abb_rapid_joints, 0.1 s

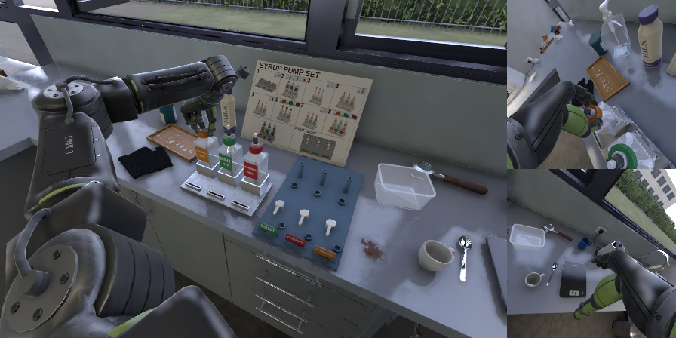R joints 98 23 -62 80 -119 100 -132, 585 -108 372, 0 0 -100, 100 0 0, 96, tips 15 -12 123, 21 106 124, 4 106 125, -13 107 122, -28 104 102. L joints 114 81 -115 85 57 -95 100, 401 644 173, 0 0 -100, 14 -99 0, 27, tips 19 -26 124, 24 -67 126, 5 -69 125, -10 -43 56, -22 -41 51. Torso joints 450. Base. Head 48 41. Camera 80 65 577, 50 56 -66, 74 -67 0
T_ROB_R: MoveAbsJ [98.5,23.1,-61.9,79.6,-118.9,99.5,-132.5], vmax, fine, tool0;
T_ROB_R: g_MoveTo 96.0;
T_ROB_R: Set_thumb [15.0,-12.0,123.1];
T_ROB_R: Set_index [21.1,105.6,124.2];
T_ROB_R: Set_middle [4.0,106.3,125.3];
T_ROB_R: Set_ring [-12.5,106.7,121.6];
T_ROB_R: Set_little [-28.1,104.4,102.2];
T_ROB_L: MoveAbsJ [113.5,81.2,-115.2,84.6,57.1,-95.1,99.7], vmax, fine, tool0;
T_ROB_L: g_MoveTo 27.0;
T_ROB_L: Set_thumb [18.8,-26.0,124.4];
T_ROB_L: Set_index [24.5,-66.9,125.5];
T_ROB_L: Set_middle [5.2,-69.2,124.9];
T_ROB_L: Set_ring [-10.0,-43.3,55.9];
T_ROB_L: Set_little [-21.7,-41.5,51.1];
Set_torso [449.8];
Set_base [0.0,0.0,0.0];
Set_head [48.1,40.8];

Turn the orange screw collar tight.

T_ROB_R: MoveAbsJ [98.5,23.1,-61.9,79.7,-118.9,99.6,-132.4], vmax, fine, tool0;
T_ROB_L: MoveAbsJ [113.8,82.8,-114.8,86.4,56.2,-93.3,96.3], vmax, fine, tool0;
T_ROB_L: g_MoveTo 11.8;
T_ROB_L: Set_thumb [11.8,-59.5,110.4];
T_ROB_L: Set_index [22.0,-50.4,120.0];
T_ROB_L: Set_middle [6.2,-53.7,119.4];
T_ROB_L: Set_ring [-10.4,-42.9,55.8];
T_ROB_L: Set_little [-21.4,-41.5,51.2];
Set_base [-0.2,0.1,0.0];
